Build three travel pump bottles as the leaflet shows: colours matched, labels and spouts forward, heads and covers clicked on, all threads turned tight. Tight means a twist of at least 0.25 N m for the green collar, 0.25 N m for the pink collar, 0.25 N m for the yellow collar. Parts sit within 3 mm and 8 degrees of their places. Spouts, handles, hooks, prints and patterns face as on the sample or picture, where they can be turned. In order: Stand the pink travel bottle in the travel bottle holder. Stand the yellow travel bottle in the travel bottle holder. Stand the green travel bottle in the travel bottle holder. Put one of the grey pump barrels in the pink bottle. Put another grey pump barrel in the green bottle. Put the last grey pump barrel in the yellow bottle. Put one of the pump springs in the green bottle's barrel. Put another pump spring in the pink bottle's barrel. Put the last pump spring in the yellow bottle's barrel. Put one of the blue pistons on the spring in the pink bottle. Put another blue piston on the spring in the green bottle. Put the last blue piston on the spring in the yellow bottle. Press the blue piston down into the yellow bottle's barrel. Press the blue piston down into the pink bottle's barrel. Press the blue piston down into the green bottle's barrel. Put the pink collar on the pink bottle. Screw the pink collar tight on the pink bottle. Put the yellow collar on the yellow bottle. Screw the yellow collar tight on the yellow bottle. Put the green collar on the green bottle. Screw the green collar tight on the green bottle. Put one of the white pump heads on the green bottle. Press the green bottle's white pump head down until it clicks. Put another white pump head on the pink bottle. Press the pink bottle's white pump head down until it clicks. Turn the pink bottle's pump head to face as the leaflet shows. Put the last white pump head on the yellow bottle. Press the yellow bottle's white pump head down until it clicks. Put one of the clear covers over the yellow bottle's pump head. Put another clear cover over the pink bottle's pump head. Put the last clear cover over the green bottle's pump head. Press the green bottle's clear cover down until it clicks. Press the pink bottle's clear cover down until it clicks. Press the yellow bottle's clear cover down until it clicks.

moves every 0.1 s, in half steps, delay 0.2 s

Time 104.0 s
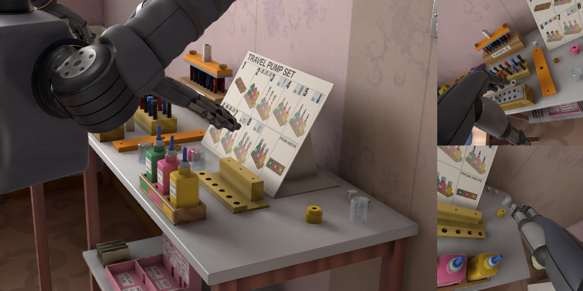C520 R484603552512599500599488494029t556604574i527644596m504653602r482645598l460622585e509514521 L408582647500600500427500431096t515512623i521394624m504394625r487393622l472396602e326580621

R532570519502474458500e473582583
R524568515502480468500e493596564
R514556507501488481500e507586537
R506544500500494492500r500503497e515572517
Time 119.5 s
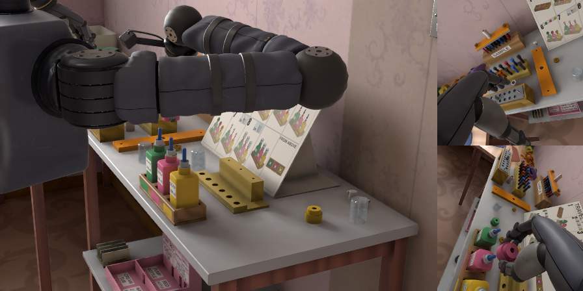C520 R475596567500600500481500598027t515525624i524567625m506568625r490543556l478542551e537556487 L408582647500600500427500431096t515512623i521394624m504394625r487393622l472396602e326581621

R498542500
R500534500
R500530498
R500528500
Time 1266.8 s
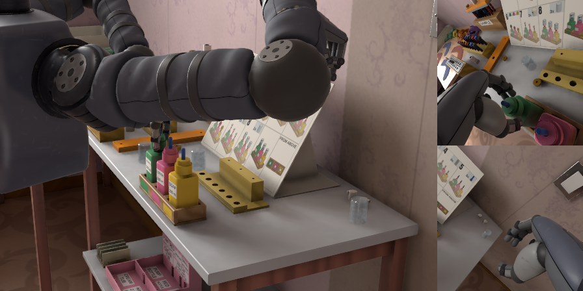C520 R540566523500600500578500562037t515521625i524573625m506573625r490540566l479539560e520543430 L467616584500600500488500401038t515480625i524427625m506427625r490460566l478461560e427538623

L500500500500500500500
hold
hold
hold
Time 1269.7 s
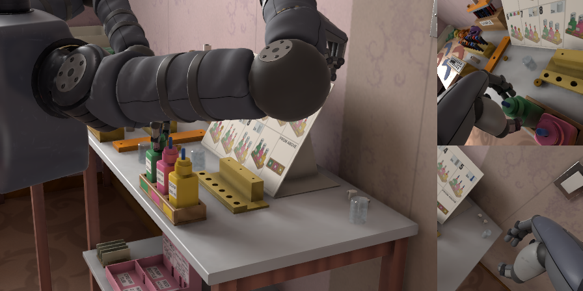C520 R540566523500600500578500562037t515521625i524573625m506573625r490540566l479539560e520543430 L467616584500600500489500401038t515480625i524427625m506427625r490460566l478461560e427537622

hold
L498502500500500502500
hold
hold
L500500498
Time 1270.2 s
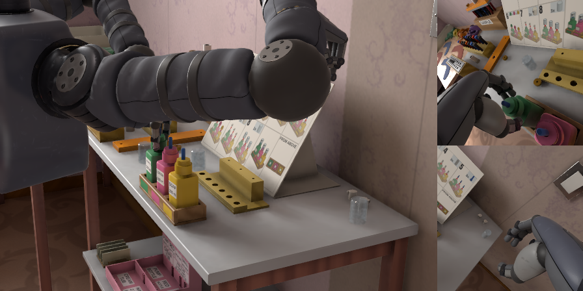C520 R540566523500600500578500562037t515521625i524573625m506573625r490540566l479539560e520543430 L467616584500600500489500401038t515480625i524427625m506427625r490460566l478461560e427537622

hold
hold
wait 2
L500498500502500500500
hold
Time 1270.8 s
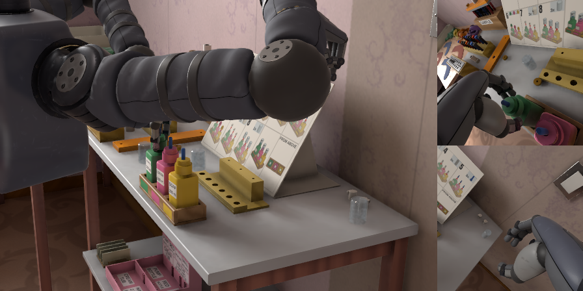C520 R540566523500600500578500562037t515521625i524573625m506573625r490540566l479539560e520543430 L467616584500600500489500401038t515480625i524427625m506427625r490460566l478461560e428538622

hold
L500500502
hold
hold
hold
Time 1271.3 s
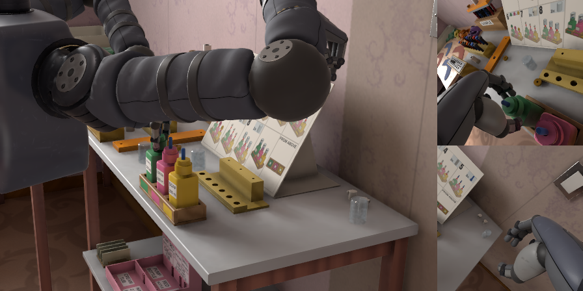C520 R540566523500600500578500562037t515521625i524573625m506573625r490540566l479539560e520543430 L467616584500600500489500401038t515480625i524427625m506427625r490460566l478461560e428537622

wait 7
L500500500498500500500
hold
hold
hold
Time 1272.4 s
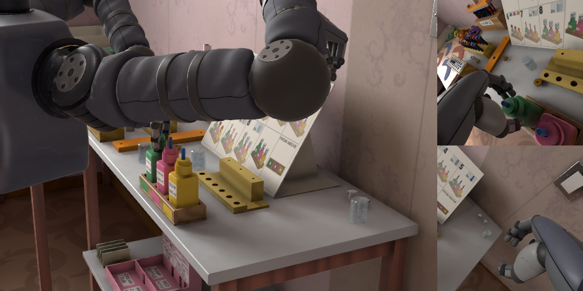C520 R540566523500600500578500562037t515521625i524573625m506573625r490540566l479539560e520543430 L467616584500600500489500401038t515480625i524427625m506427625r490460566l478461560e428537622

hold
hold
L500500500500500498500
hold
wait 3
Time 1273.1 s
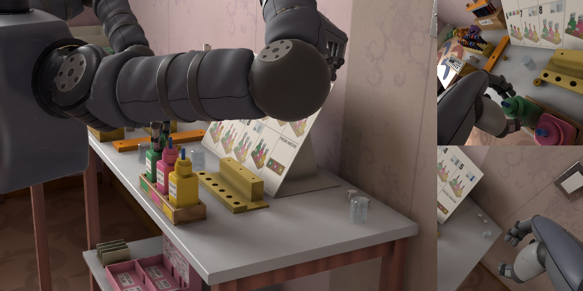C520 R540566523500600500578500562037t515521625i524573625m506573625r490540566l479539560e520543430 L467616584501600499489499401038t515480625i524427625m506427625r490460566l478461560e427538622

L498500499
L498500499502500501500
hold
hold
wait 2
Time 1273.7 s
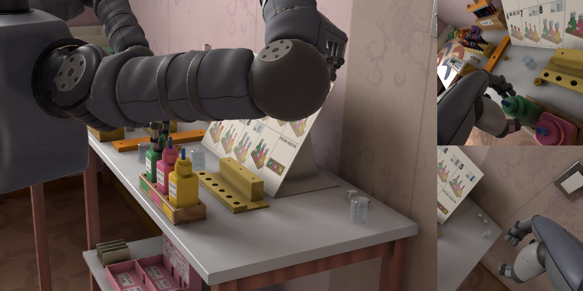C520 R540566523500600500578500562037t515521625i524573625m506573625r490540566l479539560e520543430 L467616584500600500489500401038t515480625i524427625m506427625r490460566l478461560e428537622

L500498502
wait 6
L500502500498500499500
hold
hold
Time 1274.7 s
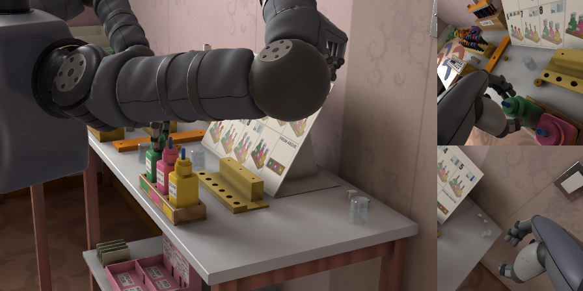C520 R540566523500600500578500562037t515521625i524573625m506573625r490540566l479539560e520543430 L467616584500600500489500401038t515480625i524427625m506427625r490460566l478461560e428537622

hold
hold
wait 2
L500498500502500501500
hold
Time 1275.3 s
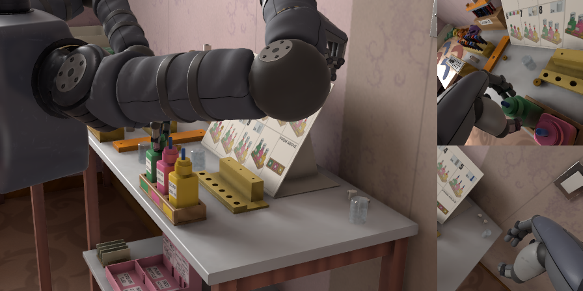C520 R540566523500600500578500562037t515521625i524573625m506573625r490540566l479539560e520543430 L467616584501600499489499401038t515480625i524427625m506427625r490460566l478461560e427538622

hold
hold
L498500500
hold
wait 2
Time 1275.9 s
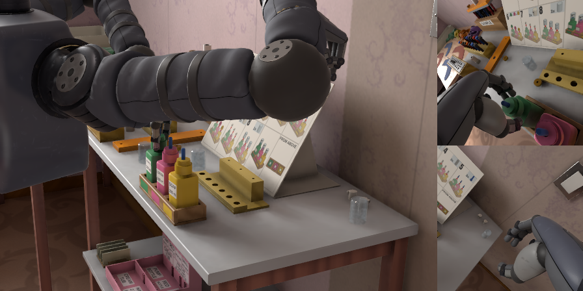C520 R540566523500600500578500562037t515521625i524573625m506573625r490540566l479539560e520543430 L467616584500600500489500401038t515480625i524427625m506427625r490460566l478461560e428537622

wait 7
L500500500498502500500
hold
hold
hold
hold
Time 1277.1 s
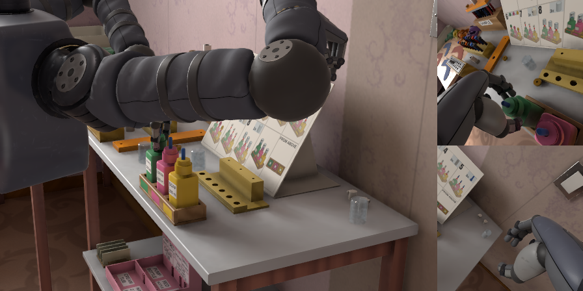C520 R540566523500600500578500562037t515521625i524573625m506573625r490540566l479539560e520543430 L467616584500600500488500401038t515480625i524427625m506427625r490460566l478461560e427537622

L500502500
L500502500500498498500
hold
hold
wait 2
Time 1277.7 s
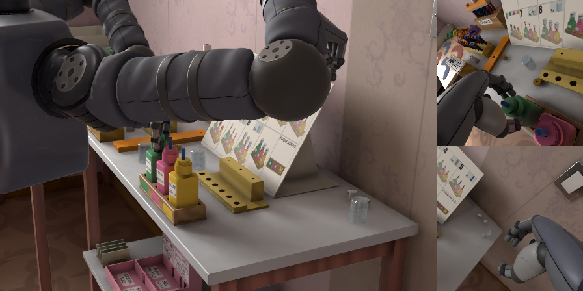C520 R540566523500600500578500562037t515521625i524573625m506573625r490540566l479539560e520543430 L467616584500600499489499401038t515480625i524427625m506427625r490460566l478461560e427538622

L500498500502500501500
hold
hold
L498500500
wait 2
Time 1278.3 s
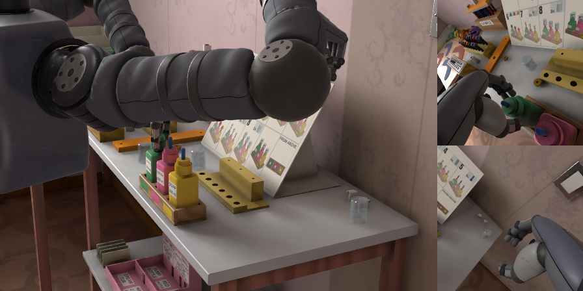C520 R540566523500600500578500562037t515521625i524573625m506573625r490540566l479539560e520543430 L467616584500600500489500401038t515480625i524427625m506427625r490460566l478461560e428538622

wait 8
L500498500498500499500
hold
L500500500500500500500
hold
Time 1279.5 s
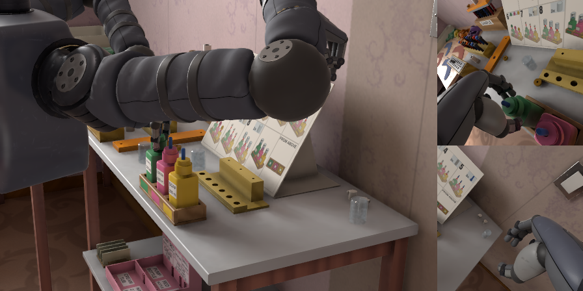C520 R541566523500600500578500562037t515521625i524573625m506573625r490540566l479539560e520543430 L467616584500600500489500401038t515480625i524427625m506427625r490460566l478461560e427538622

hold
hold
hold
hold
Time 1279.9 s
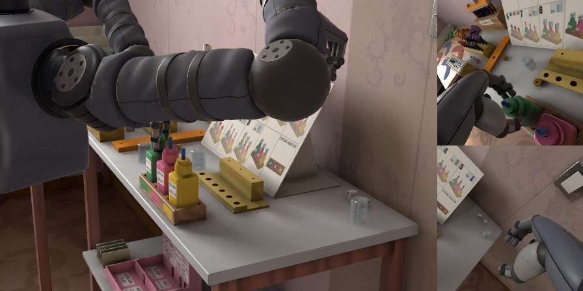C520 R540566523500600500578500562037t515521625i524573625m506573625r490540566l479539560e520543430 L467616584500600500489500401038t515480625i524427625m506427625r490460566l478461560e428538622

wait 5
L500500500500500502500
hold
hold
hold
hold
L498502500
L498502500501502498500
hold
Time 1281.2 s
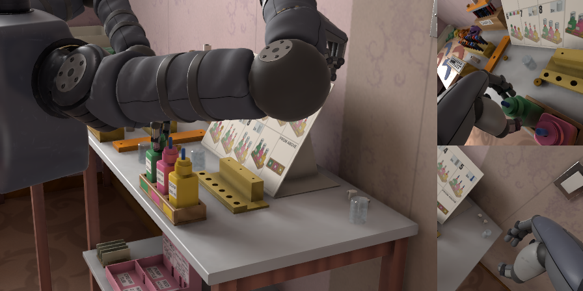C520 R540566523500600500578500562037t515521625i524573625m506573625r490540566l479539560e520543430 L467616584499600500489500401038t515480625i524427625m506427625r490460566l478461560e428538622

L500498500500500500500
hold
hold
hold
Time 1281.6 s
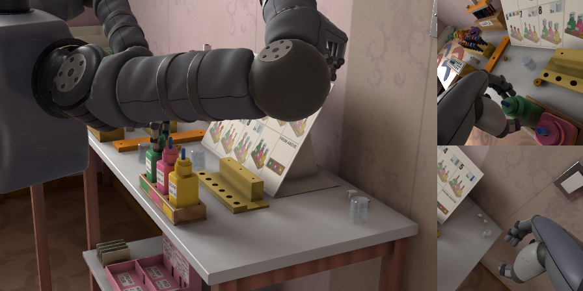C520 R540566523500600500578500562037t515521625i524573625m506573625r490540566l479539560e520543430 L467616584500600500488500401038t515480625i524427625m506427625r490460566l478461560e428538622

hold
hold
L500500500500498500500
hold
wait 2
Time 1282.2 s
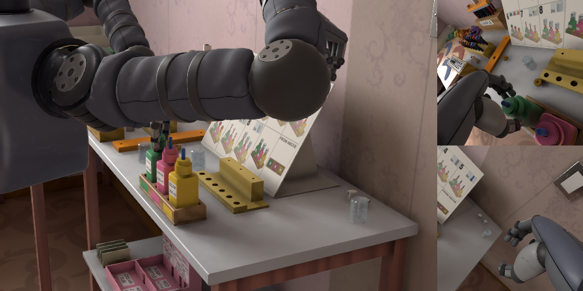C520 R540566523500600500578500562037t515521625i524573625m506573625r490540566l479539560e520543430 L467616584500600500489500401038t515480625i524427625m506427625r490460566l478461560e428538622

hold
hold
L500500500498500499500
hold
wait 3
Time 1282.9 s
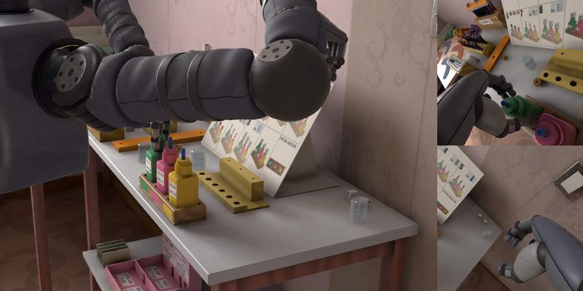C520 R540566523500600500578500562037t515521625i524573625m506573625r490540566l479539560e520543430 L467616584500600499489499401038t515480625i524427625m506427625r490460566l478461560e427538622

hold
L499498502502502501500
hold
L500500500
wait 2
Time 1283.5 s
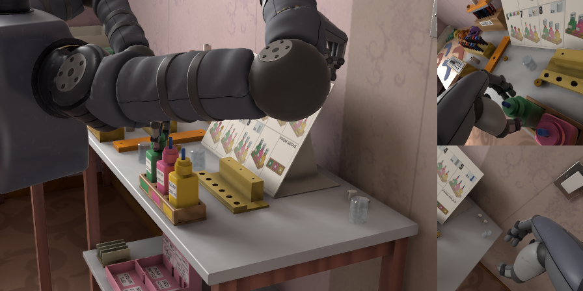C520 R540566523500600500578500562037t515521625i524573625m506573625r490540566l479539560e520543430 L467616584500600500488500401038t515480625i524427625m506427625r490460566l478461560e427538622

hold
hold
hold
L500500498
L500500498500498500500
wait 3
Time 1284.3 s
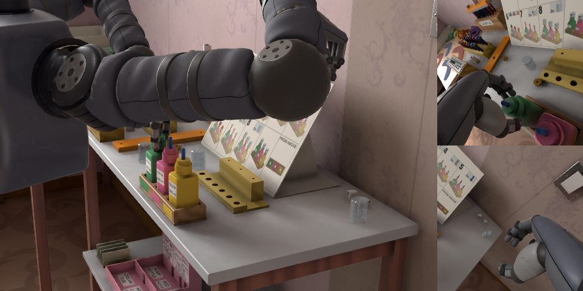C520 R540566523500600500578500562037t515521625i524573625m506573625r490540566l479539560e520543430 L467616584500600500489500401038t515480625i524427625m506427625r490460566l478461560e428538622

hold
L498500500498500499500
hold
L500500502
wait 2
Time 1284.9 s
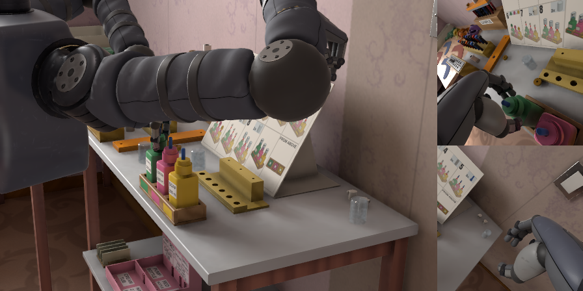C520 R540566523500600500578500562037t515521625i524573625m506573625r490540566l479539560e520543430 L467616584500600499489499401038t515480625i524427625m506427625r490460566l478461560e427538622

hold
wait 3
L500498498502502501500
hold
hold
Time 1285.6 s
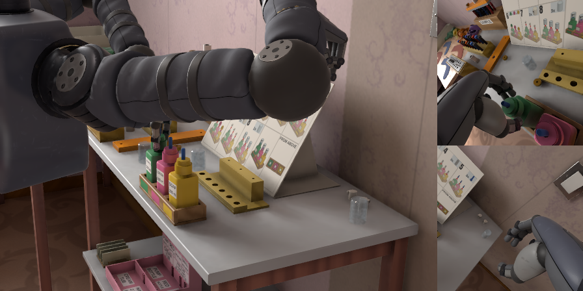C520 R540566523500600500578500562037t515521625i524573625m506573625r490540566l479539560e520543430 L467616584500600499489499401038t515480625i524427625m506427625r490460566l478461560e427538623

hold
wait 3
L498502500
hold
L499500502498498499500
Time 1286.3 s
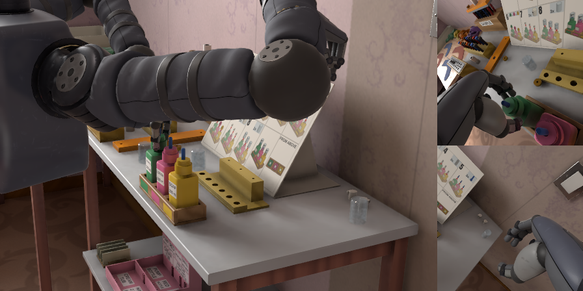C520 R540566523500600500578500562037t515521625i524573625m506573625r490540566l479539560e520543430 L467616584500600500488500401038t515480625i524427625m506427625r490460566l478461560e428538622

hold
L500500500500500500500
hold
hold
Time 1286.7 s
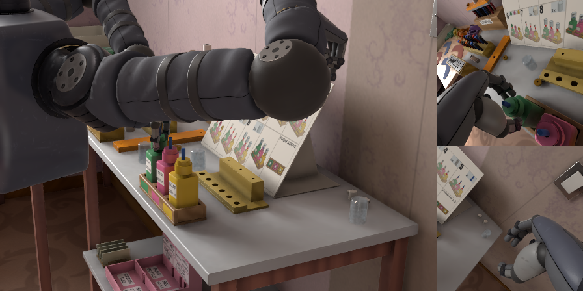C520 R540566523500600500578500562037t515521625i524573625m506573625r490540566l479539560e520543430 L467616584500600499489499401038t515480625i524427625m506427625r490460566l478461560e427538623

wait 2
L500500500
L501500498
L501500498502500500500
hold
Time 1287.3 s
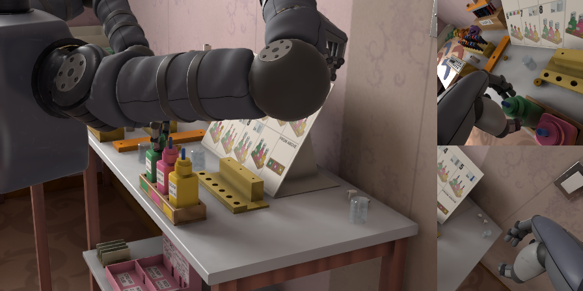C520 R540566523500600500578500562037t515521625i524573625m506573625r490540566l479539560e520543430 L467616584500600500489500401038t515480625i524427625m506427625r490460566l478461560e427538622

hold
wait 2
L498498500
L499498502
hold
